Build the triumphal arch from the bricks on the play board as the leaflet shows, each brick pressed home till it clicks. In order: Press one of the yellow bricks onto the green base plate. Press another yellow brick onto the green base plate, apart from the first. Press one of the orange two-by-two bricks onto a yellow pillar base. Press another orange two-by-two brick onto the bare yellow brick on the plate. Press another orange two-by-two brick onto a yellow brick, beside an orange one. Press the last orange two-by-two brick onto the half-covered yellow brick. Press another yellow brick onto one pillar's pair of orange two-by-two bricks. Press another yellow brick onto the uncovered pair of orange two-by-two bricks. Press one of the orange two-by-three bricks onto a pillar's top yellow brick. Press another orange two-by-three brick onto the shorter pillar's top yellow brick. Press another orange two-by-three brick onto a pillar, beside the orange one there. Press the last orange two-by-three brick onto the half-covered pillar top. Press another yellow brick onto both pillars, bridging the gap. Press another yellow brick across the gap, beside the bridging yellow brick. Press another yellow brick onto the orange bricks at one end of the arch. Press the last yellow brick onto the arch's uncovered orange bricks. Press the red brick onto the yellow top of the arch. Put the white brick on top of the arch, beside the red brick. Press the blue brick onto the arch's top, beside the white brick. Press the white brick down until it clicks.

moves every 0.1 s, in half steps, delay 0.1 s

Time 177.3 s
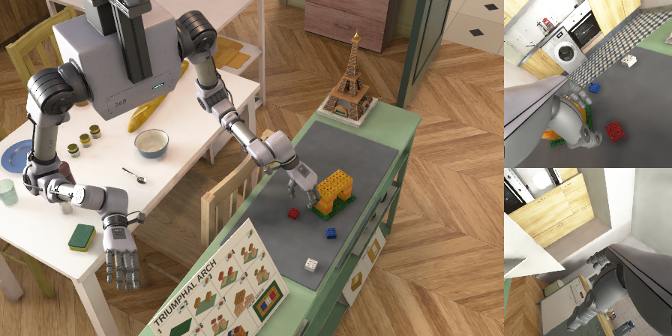C547 R411814451496571430547439436096t515488623i526605624m505606625r484606622l460602603e332814543 L531871563500600500416500555054t515488624i524419625m505418625r489460566l473463559e455815636

L483540501t500499500i500502500m500502500r500500499l500500501
L496518500t500492500i500505500m500504500l500500499
L500506500t500506501i500497500m500498501r500500501l500500501
Li500498500
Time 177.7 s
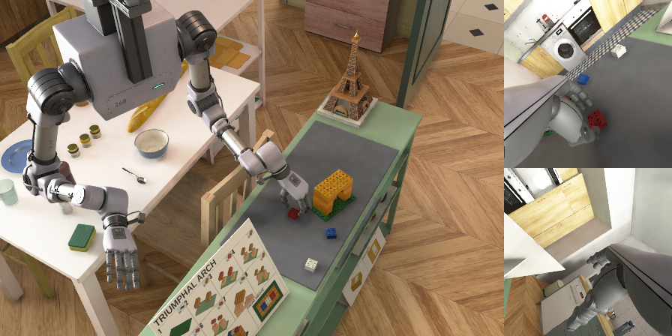C547 R411814451496571430547439436096t515488623i526605624m505606625r484606622l460602603e332814543 L526880563500600500416500553042t515481624i523424625m505423625r489460565l473463559e449816633

hold
hold
L503506501500502500500t500498500i500501500m500501500
L503514501t500495500i500504500m500504500
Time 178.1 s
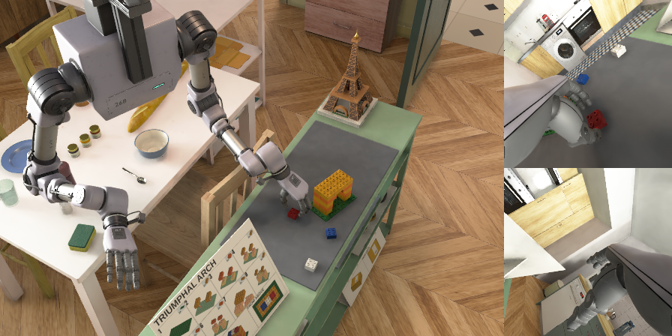C547 R411814451496571430547439436096t515488623i526605624m505606625r484606622l460602603e332814543 L526880563500600500415500553047t515484624i523422625m505422625r489460566l473463560e449816633

L503518501
L500516500t500495500i500504500m500504500
L500512500t500496500i500504500m500504500
L500508500t500496500i500504500m500504500
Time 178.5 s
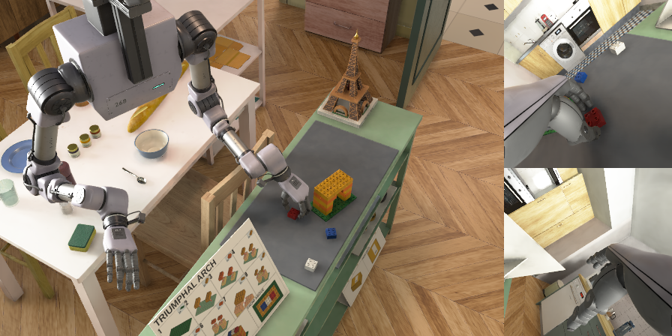C547 R411814451496571430547439436096t515488623i526605624m505606625r484606622l460602603e332814543 L527884563500600500416500554037t515478624i523427625m505426625r489460566l473463560e450817632

Lt500496500i500504500m500504500
L500502500t500496500i500504500m500504500
Lt500496500i500504500m500504500
L500500500t500499500i500499500m500499500
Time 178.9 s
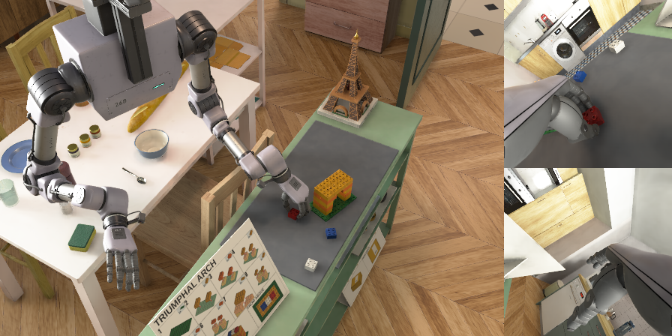C547 R411814451496571430547439436096t515488623i526605624m505606625r484606622l460602603e332814543 L527884563500600500416500554029t515475625i522431625m505431625r489460566l473463560e450817632

L500498500t501483495i499507498m500506497r500500499l500500498
L500494500t503467487i499515495m500514494r500500497
L500478500t505458480i498522493m500521491l500500497
L500460500t505460481r500500497
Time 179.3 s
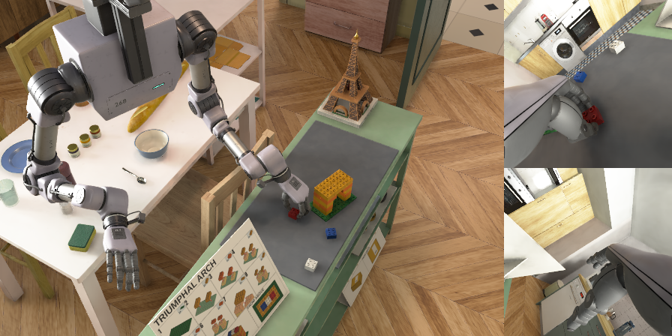C547 R411814451496571430547439436096t515488623i526605624m505606625r484606622l460602603e332814543 L527883563500600500416500554026t515472624i522431625m505431624r489460564l473463558e450817632

L500444500i498523492m500521491r500500497l500500498
L503434501l500500498
L514428507500504500500r500500497l500500498
L528424514500506500500
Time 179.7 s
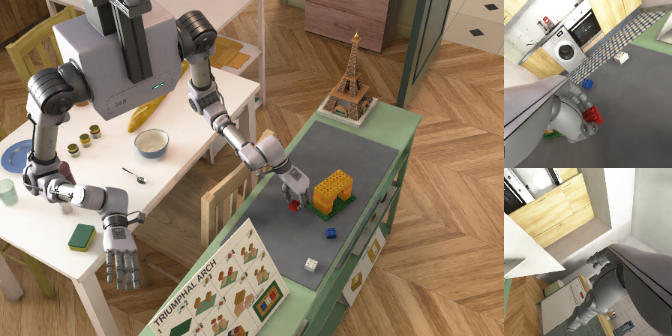C547 R411814451496571430547439436096t515488623i526605624m505606625r484606622l460602603e332814543 L527869564500600500416500555025t515471624i522432625m505431624r489460560l473463555e452815637

L551426526500508500500r500499497l500499498
L568434531500512500500
L582448538500514500500
L588464542500516500500r500499498l500499498
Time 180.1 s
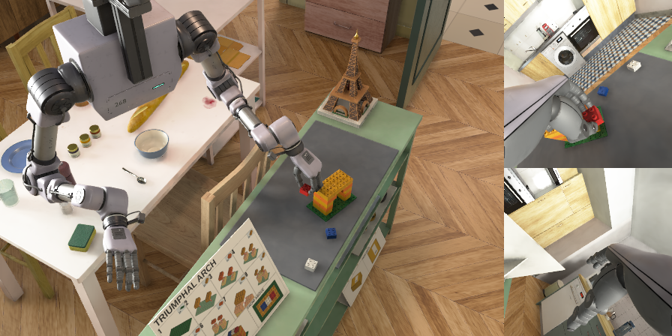C547 R411814451496571430547439436096t515488623i526605624m505606625r484606622l460602603e332814542 L538856569500600500420501561025t515471624i522432625m505431624r488459558l473462553e466810647

L587482545501516502500
L589492544500516500500
L583502540500514500500
L569510533500512500500r500499500l500499499
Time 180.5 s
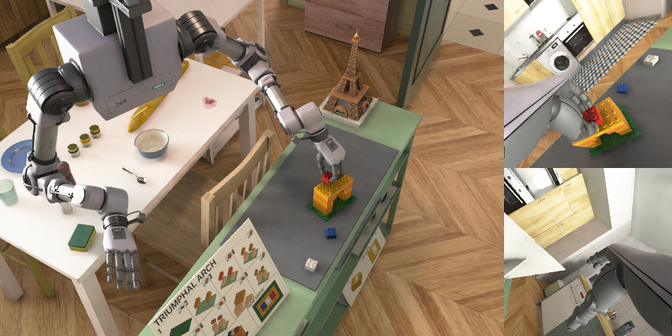C547 R411814451496571430547439436096t515488623i526605624m505606625r484606622l460602603e332814542 L559853579500600500429500570025t515471624i522432625m505431624r488458556l472461552e494789661

L550514524499510498500
L533514516499506498500
L515512509
L505510502
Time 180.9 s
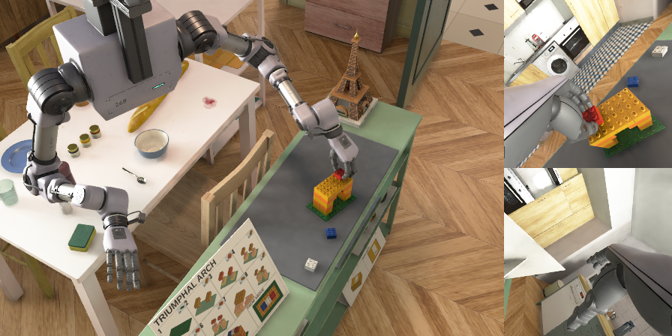C547 R411814451496571430547439436096t515488623i526605624m505606625r484606622l460602603e332814543 L567856583500600500432500574025t515471624i522432625m505431624r488457556l472460551e498786661

L500506500
hold
hold
L498504501498500501500t507460481
L497508503496500502500
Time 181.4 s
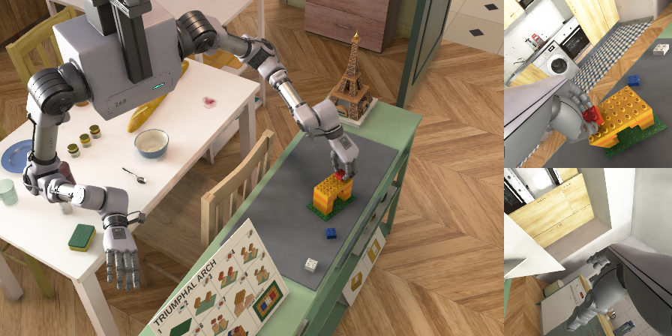C547 R411814451496571430547439436096t515488623i526605624m505606625r484606622l460602603e332814543 L567857583500600500432500574025t515471624i522432625m505431624r488457556l472460551e498788660

L497508503
L499506503
hold
L499502503
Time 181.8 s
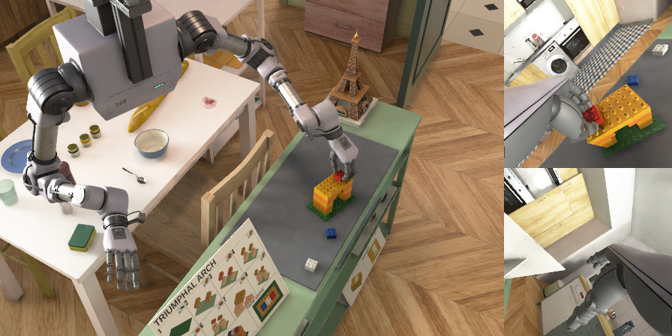C547 R411814451496571430547439436096t515488623i526605624m505606625r484606622l460602603e332814543 L567858583500600498432501574025t516472624i522432625m505432624r488457556l472460551e497788660

L497502503
L495504502
L496504500
L497504497
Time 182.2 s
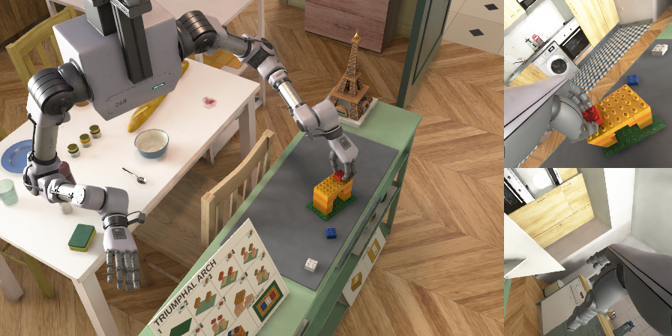C547 R411814451496571430547439436096t515488623i526605624m505606625r484606622l460602603e332814543 L566858583500600498432501574025t516472624i522432625m505431624r488457556l472460551e497787660

L498504496
L503502497499500503500
L503502501
L502504504
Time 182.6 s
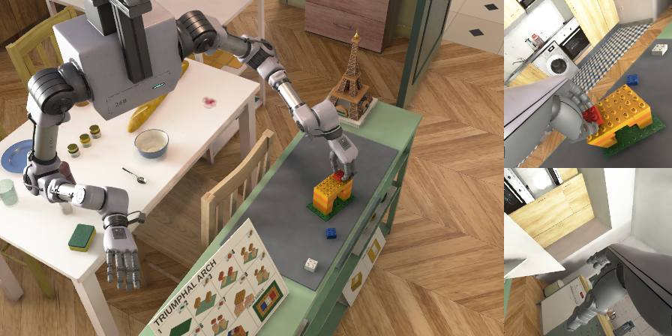C547 R411814451496571430547439436096t515488623i526605624m505606625r484606622l460602603e332814543 L566858583499600498432501574025t515472624i522432625m505432624r488457556l472460551e497788660

L497506503500498500500
L496510502
L495518502501498502500
L493524505
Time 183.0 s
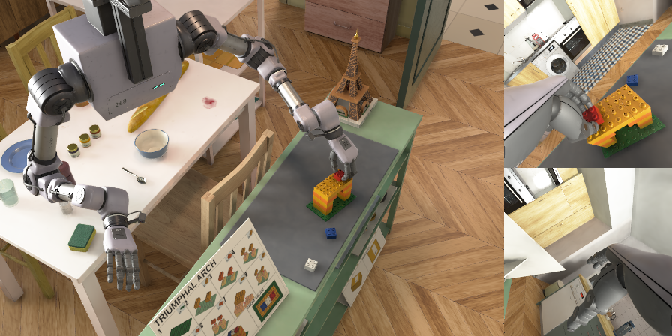C547 R411814451496571430547439436096t515488623i526605624m505606625r484606622l460602603e332814543 L567858583499600498432501573025t516472624i522432625m505432624r488457556l472460551e497788660

L492526506503498503500
L491530508t505459480i498521493m500520492
L489530509
L489530509502498504500
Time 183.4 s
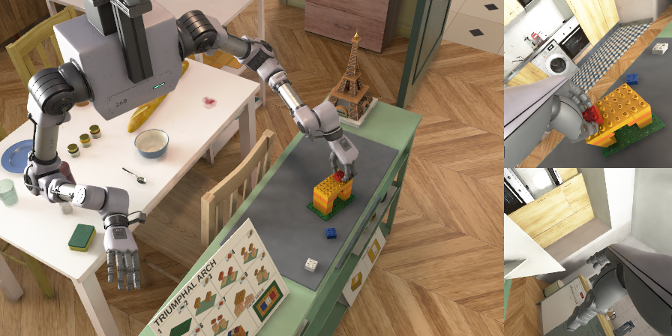C547 R411814451496571430547439436096t515488623i526605624m505606625r484606622l460602603e332814543 L567860583499600498432500573025t515472624i522432625m505432624r488457556l472460551e496789659

hold
hold
L495514504501500502500t504468487i499516495m500515495
L498502501500500500500t501488497i500505499m500505499
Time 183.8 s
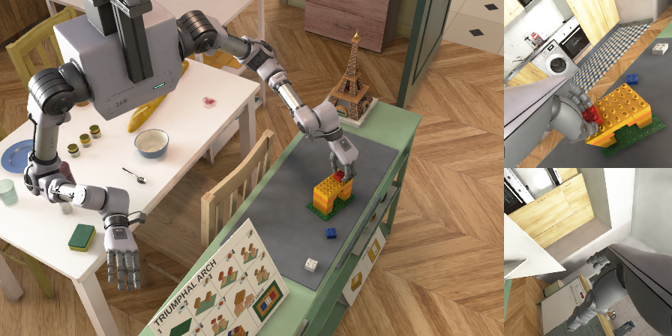C547 R411814451496571430547439436096t515488623i526605624m505606625r484606622l460602603e332814543 L567860583499600498432500573025t515472624i522432625m505432623r488457556l472460551e496789659

L500500500t500501500i500499500m500501500
L500498500m500499500
L500494500
L500490500t500500499i500499500m500499500
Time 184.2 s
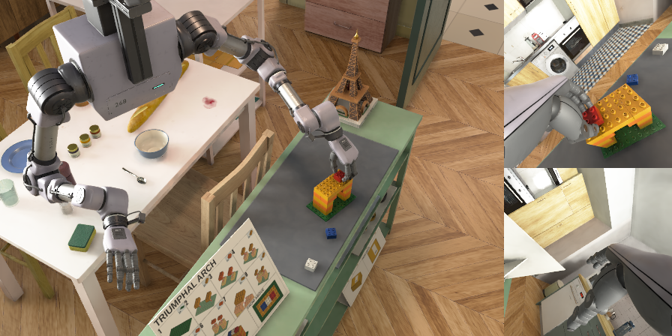C547 R411814451496571430547439436096t515488623i526605624m505606625r484606622l460602603e332814542 L567859583499600498432500573030t515475624i523430625m505430624r488457556l472460551e497788660

L500486500t500502500i500497500m500498500
L499484498t500508500i501493500m500493500r500501503l500501502
L495482489500506500500t500511500i501490500m500490500r500501505l501502505
L491482475500512500500t500508500i501493500m500492501r500501505l501503506
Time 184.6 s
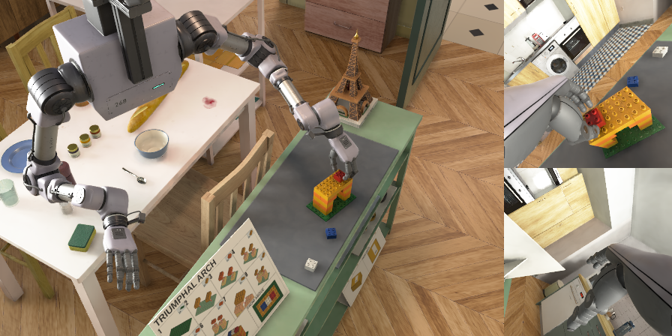C547 R411814451496571430547439436096t515488623i526605624m505606625r484606622l460602603e332814542 L566856583499600498432500573039t515479624i523425625m505426624r488458557l472461552e498786661

L486486458500520500500i500497500m500497501r500501505l500501505
L478492444500526500500i500501500r500501505l500500504
L473500433499532498500m500502500r500501504
L472506427499534498500m500501500
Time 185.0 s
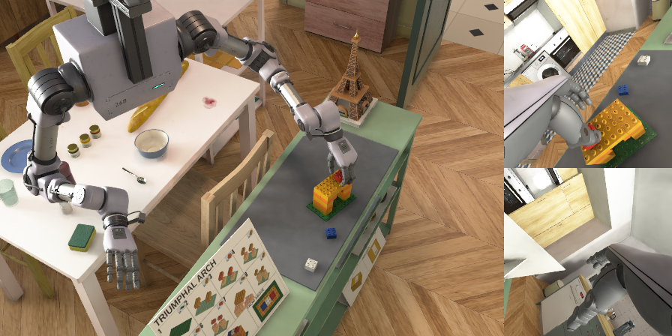C547 R411814451496571430547439436096t515488623i526605624m505606625r484606622l460602603e332814543 L563853574499600498445501583049t515485624i523421625m505421625r489459564l473462558e499789657

L472510425500536500500
L471514423502536499500
L471520423502536499500r500500501
L470526426500534500500
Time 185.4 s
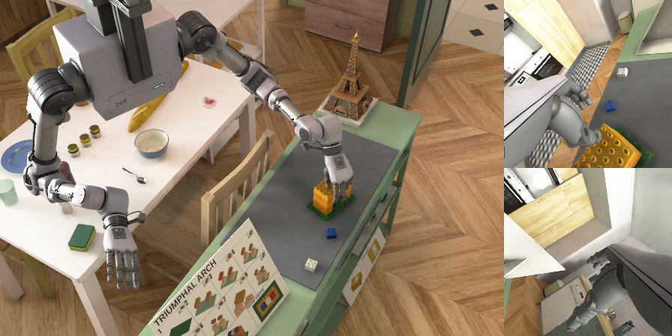C547 R411814451496571430547439436096t515488623i526605624m505606625r484606622l460602603e333814543 L556857556499600499471500596049t515485624i523422625m505421625r489460566l473462559e495803638

L472530425500536500500
L472532425499536498500
L470532421499536498500
L470534426500536500500
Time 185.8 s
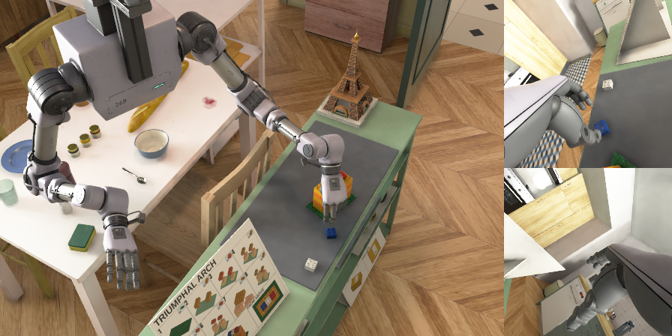C547 R411814451496571430547439436096t515488623i526605624m505606625r484606622l460602603e333814543 L550863542499600499494501600049t515485624i523422625m505421625r489460566l473462559e492809623

L472534427502536499500
L472534425501536497500
L471534423499534498500
L470532428500534500500
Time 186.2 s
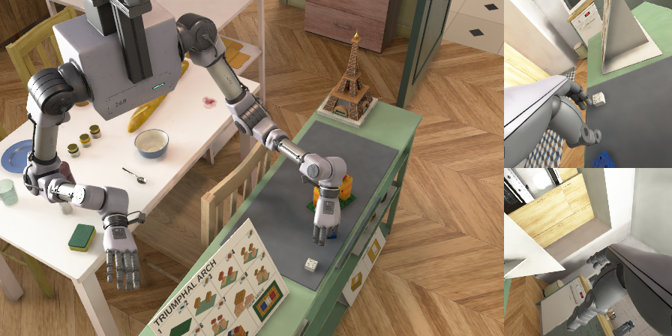C547 R411814451496571430547439436096t515488623i526605624m505606625r484606622l460602603e333814543 L544870526500600500520500598049t515485624i523422625m505421625r489460566l473462559e491810602

L475530432500532500500
L478528440500528500500
L484528459502520499500
L489526474502512499500
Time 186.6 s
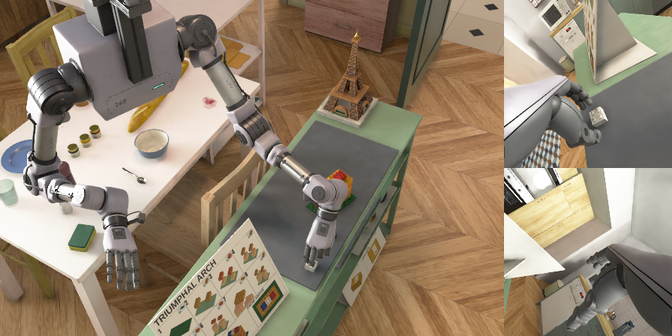C547 R411814451496571430547439436096t515488623i526605624m505606625r484606622l460602603e333814543 L539876512499600500541501591049t515485624i523422625m505421625r489460566l473462559e492804583

L493520490499506498500
L498512496
L501506502500500500500
hold
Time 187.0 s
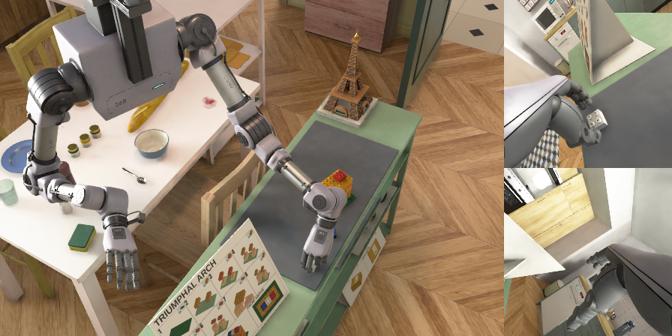C547 R411814451496571430547439436096t515488623i526605624m505606625r484606622l460602603e332814543 L538880510500600500545500589049t515485624i523422625m505421625r489460566l473462559e494801576

hold
hold
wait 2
L502508499t500496500i500503500m500503500
L502516499500502500500t500495500i500504500m500505500
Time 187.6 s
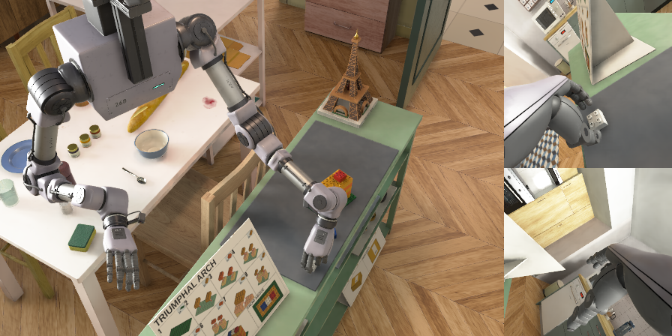C547 R411814451496571430547439436096t515488623i526605624m505606625r484606622l460602603e332814543 L538880510500600500545500589049t515485624i523422625m505421625r489460566l473462559e494801576

L501518497t500495500i500504500m500505500
L499514498t500496500i500504500m500505500
L498512501t500496500i500504500m500505500
L500508500i500504500m500505500
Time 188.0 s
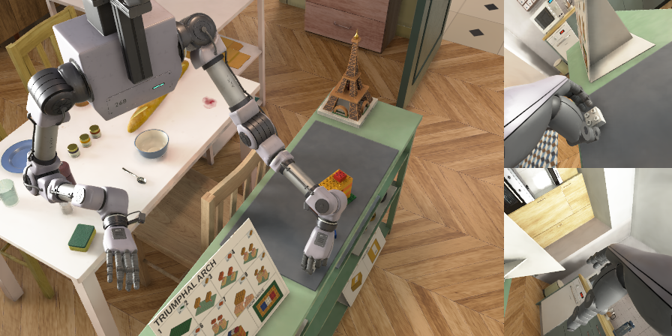C547 R411814451496571430547439436096t515488623i526605624m505606625r484606622l460602603e332814543 L538883510500600500546500589039t515480624i523426625m505427625r489460566l473462559e496798573

Lt500497500i500504500m500505500
Lt500496500i500504500m500505500
Lm500505500
Lt500501500i500503500m500500499
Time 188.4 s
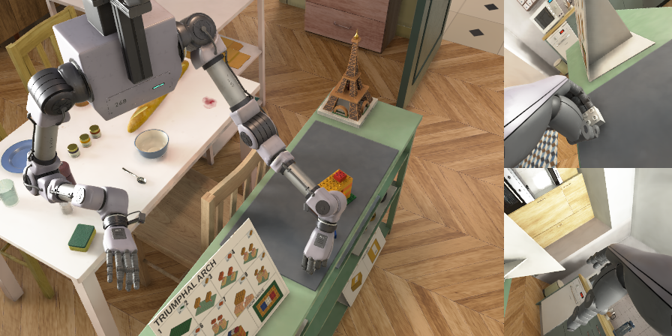C547 R411814451496571430547439436096t515488623i526605624m505606625r484606622l460602603e332814543 L538884509500600500546500589030t515477624i522431625m505433625r489460566l473462559e496796572

L501498502t501492498m500504498r500500499
L502494504t502475492i499510497m500512495r500500497l500500498
L505480511500494500500t504460484i499517494m500519492
L507464521500488500500t505458481i498520492m500521490r500500497l500500497
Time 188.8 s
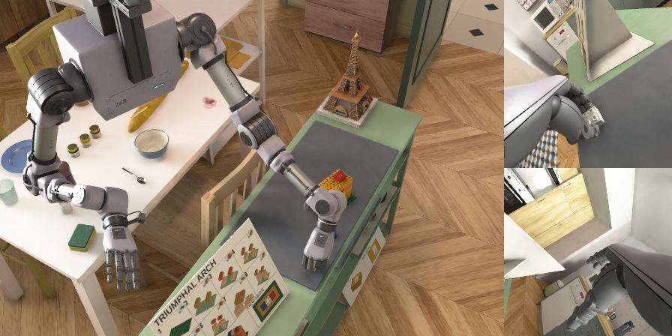C547 R411814451496571430547439436096t515488623i526605624m505606625r484606622l460602603e332814543 L538884510500600500546500589027t515475624i522433625m505434625r489460565l473462559e496797573

L511456539500480500500i498520492m500522490r500500497
L516456552500474500500i498521493l500500498
L521456563500468500500r500500497l500500498
L523458567500466500500l500500498
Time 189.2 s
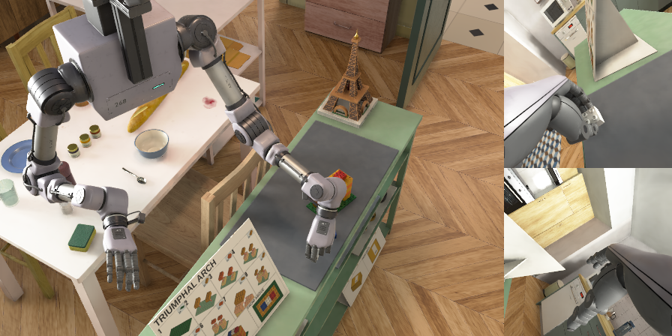C547 R411814451496571430547439436096t515488623i526605624m505606625r484606622l460602603e332814542 L540875517501600500534500594025t514474624i522433625m505434625r489459561l473462556e491807588

L524462570500464500500r500499497l500499498
L524464570501464502500
L524464570499462503500r500499497l500499498
L523466568498464501500
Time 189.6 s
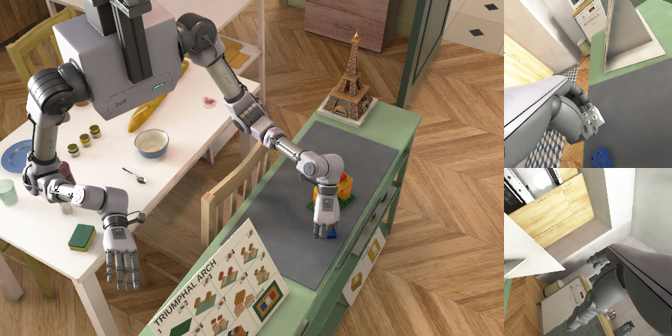C547 R411814451496571430547439436096t515488623i526605624m505606625r484606622l460602603e332814542 L545867531500600501509499600025t515474624i522433625m505434625r488459558l473461553e489811607

L522468569500466500500
L522468569500464500500r500499499l500499499
L523468568500464500500
L523472568500464500500
